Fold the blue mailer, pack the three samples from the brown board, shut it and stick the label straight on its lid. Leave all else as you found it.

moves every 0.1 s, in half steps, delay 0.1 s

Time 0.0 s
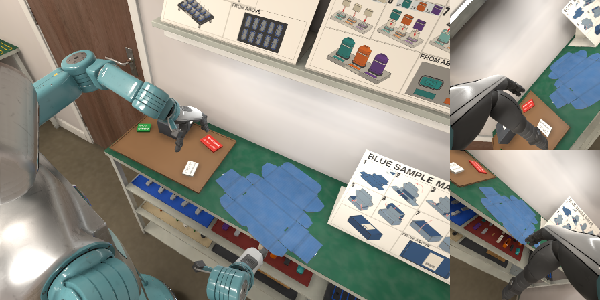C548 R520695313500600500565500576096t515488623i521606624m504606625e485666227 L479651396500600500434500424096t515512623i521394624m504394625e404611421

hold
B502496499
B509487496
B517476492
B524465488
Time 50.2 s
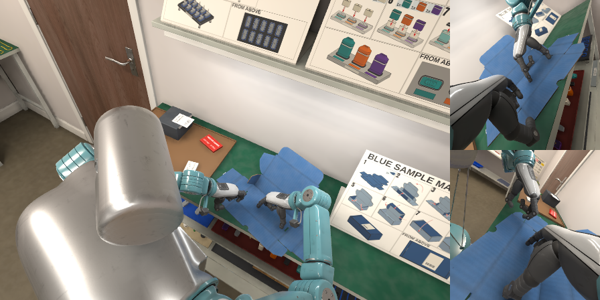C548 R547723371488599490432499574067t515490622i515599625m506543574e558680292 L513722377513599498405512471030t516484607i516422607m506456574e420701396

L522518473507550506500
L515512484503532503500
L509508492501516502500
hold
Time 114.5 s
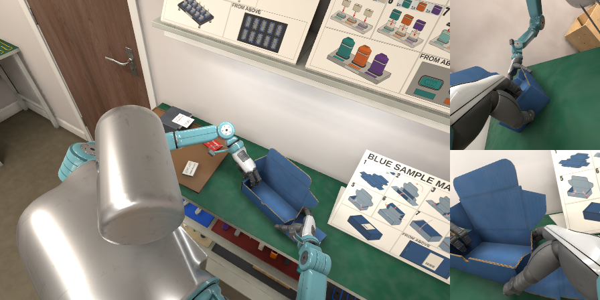C548 R564722368450562561577500564096t516493624i521613618m504611624e545696254 L531720406527595484442529576014t516465623i521436625m504436624e439681414

Rt499523503i500492503m500483502 L506508495535496531500t501488496i500511497
Rt499524502i500491503m500482502 L504510495535496531500t501486496
L503512497533496529500t501485495i499511497
Rt500525503i500490504m499480502 L502514499526496524500t501483494i499511497
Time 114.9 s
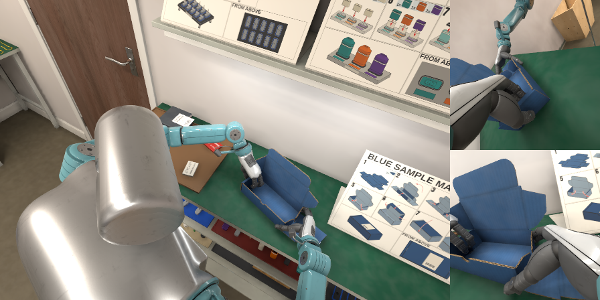C548 R564722368450562561577499564096t515495624i521613618m505611624e545696254 L532720405507599508437498577014t516466623i521437625m504437624e445674416

Rt500523502i500491503m499485502 L500516500518496518500t501482493i499512497m501503500
Rt500516502i501495502m499487502 L497516503507498506500t501480492i500512496
Rt500508502i501500501m499490502 L494514507493502494500t502479491
Rt499503501i501503499m499492501 L493512508484502489500t502477491i500512496
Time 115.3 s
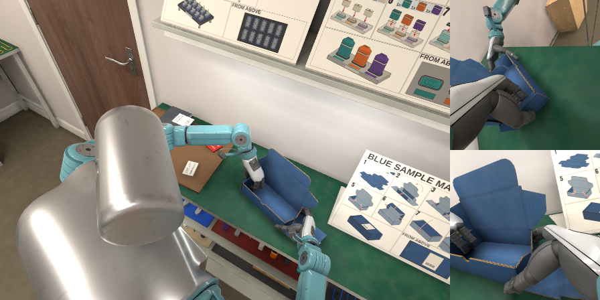C548 R564722368450562561577499564096t515495624i521614617m504612624e544696254 L532721405500599517436487576014t516467624i521438624m504438624e449671415

Rt499500500i500504499m499494501 L494510507483502489500t502477490i499513496m500503499
Rt499500500i500503499m499495501 L496508505488502490500m500504499
Rt500499500i500502499m500496501 Lt502478490i499515495m500505498
Rt501504501i500495502m500491501 Lt502480491m500506498
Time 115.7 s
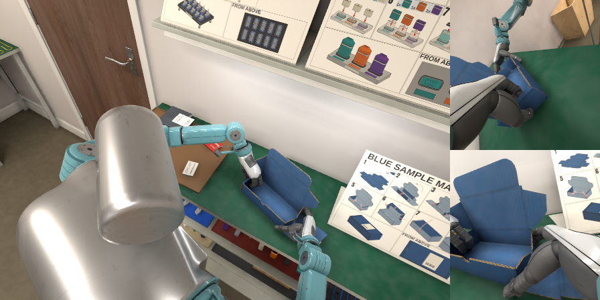C548 R564722368450562561577500564096t514490623i521619616m504612624e545696254 L531721406508599507436500577004t516460621i521441624m505440624e445674416

Rt502517503i499488504m500488501 Lt502480491i499515495
Rt502527504i499483506m500484502 Lt502478490m500506498
Rt501531503i499484505m500483502 Lt502477490i499516494m500506498
Rt501530503i500485505m500481502 L501506496510500509500t502481493i500512496m500504499
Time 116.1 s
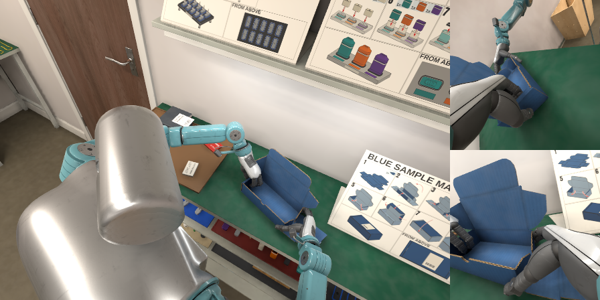C548 R564722367450562561577500564096t515494624i521612618m504610623e545696254 L531721406508599507436500577004t516460622i521442624m504441623e445674416

L504508495520498518500t501488496i500508497m500502499
Rt502529502m500480502 L504510495520498518500t500493498i500504499m500501500
L501512496511498512500t500496499i500502500m500499500
L500510500498500499500t499498500i500500501m500498501
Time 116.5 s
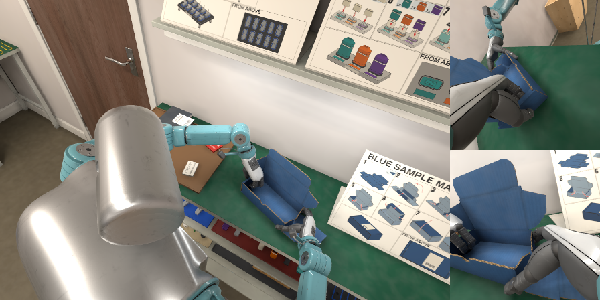C548 R564722367450562561577500564096t515495624i521612618m504610624e545696254 L532721405498598518436485575005t515462623i521442624m504441624e449671415

L498508501485502487500t500495499i500501500
Rt501522503i500489504m499487502 L497504503482504484500t501484494i499508497m500503499
Rt501513502i500494502m499490501 L497500503483504487500t503473487i499516493m500508497
Rt501505501i500499501m499492501 L500500500490502493500t504473486i499518492m500508496
